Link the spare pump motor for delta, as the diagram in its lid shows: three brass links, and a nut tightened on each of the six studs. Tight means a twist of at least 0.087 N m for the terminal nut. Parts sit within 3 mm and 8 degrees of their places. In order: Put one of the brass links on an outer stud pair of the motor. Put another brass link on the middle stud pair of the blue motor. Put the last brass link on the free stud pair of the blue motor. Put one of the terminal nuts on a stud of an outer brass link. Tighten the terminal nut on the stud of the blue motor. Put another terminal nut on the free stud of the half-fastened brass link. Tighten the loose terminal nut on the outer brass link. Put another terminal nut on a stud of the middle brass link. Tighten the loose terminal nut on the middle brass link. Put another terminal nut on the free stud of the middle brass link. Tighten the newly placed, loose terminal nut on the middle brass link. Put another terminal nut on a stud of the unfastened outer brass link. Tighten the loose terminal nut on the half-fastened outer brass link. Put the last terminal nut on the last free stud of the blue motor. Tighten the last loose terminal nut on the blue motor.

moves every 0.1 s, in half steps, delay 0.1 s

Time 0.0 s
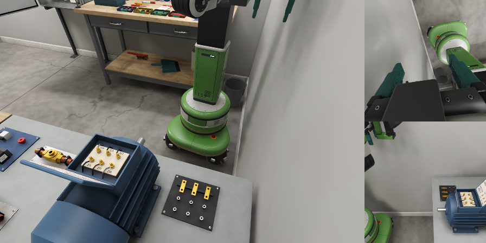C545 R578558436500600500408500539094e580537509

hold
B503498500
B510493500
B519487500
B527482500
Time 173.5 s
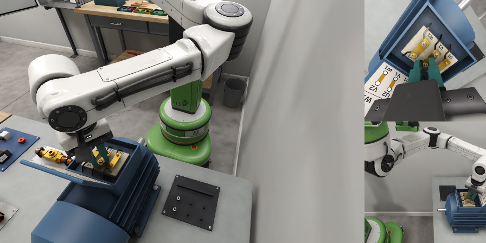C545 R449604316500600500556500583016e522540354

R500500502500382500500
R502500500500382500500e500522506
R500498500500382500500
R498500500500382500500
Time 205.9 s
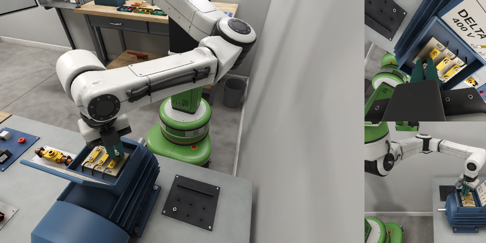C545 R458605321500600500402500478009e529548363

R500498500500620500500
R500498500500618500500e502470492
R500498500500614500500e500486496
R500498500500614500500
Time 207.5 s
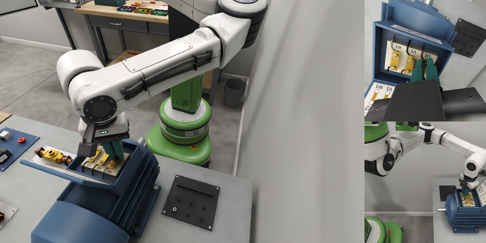C545 R458605320501600500599499489009e530534359

R500498502502556502500
R500498502500518500500
R500498502500502500500
hold
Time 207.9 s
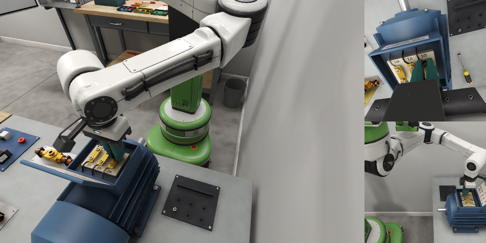C545 R458605320500600500593500464009e530534359

R500498502500500500510
R500498502500500500507
hold
R500498500
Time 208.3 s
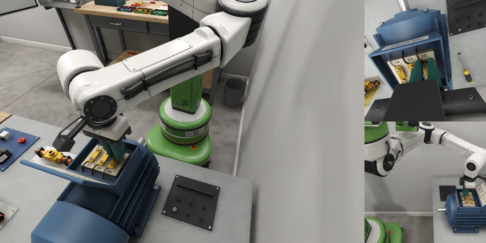C545 R458604321500600500593500464019e530534359

R500500500500480500500
R500500500500436500500
R500500500500398500500
R500498500500384500500
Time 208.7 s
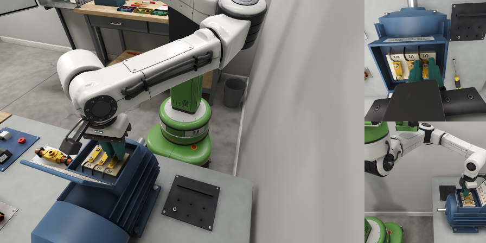C545 R458605321500600500599500516016e530537360

R500500500500382500500e500522506
R500500500500382500500
R500500500500382500500
R502498502500380500500e498522506
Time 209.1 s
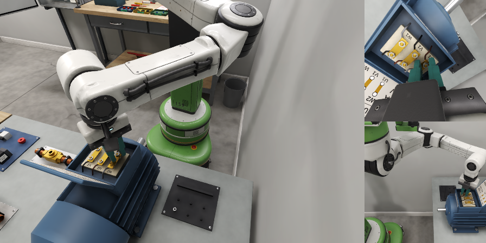C545 R458605320500600500561500579016e530543361

R500498502500380500500
R500500500500382500500
R500500500500382500500
R500500500500380500500e494526506
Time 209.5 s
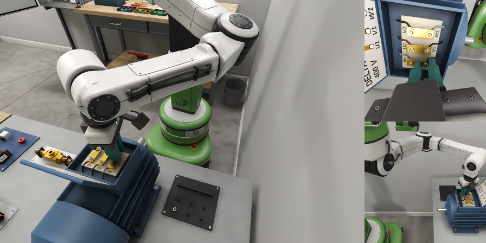C545 R458604321500600500468500595016e529549363

R500500500500382500500
R500500502500382500500
R500498502500382500500e490530507
R498498500500382500500
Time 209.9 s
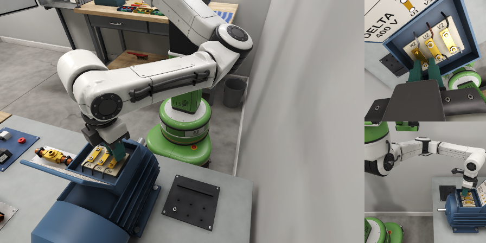C545 R458604321500600500407500536016e528555365

R498500500502382500500
R498500500500380500500
R500500500500380500500e484536509
R500500500500382500500
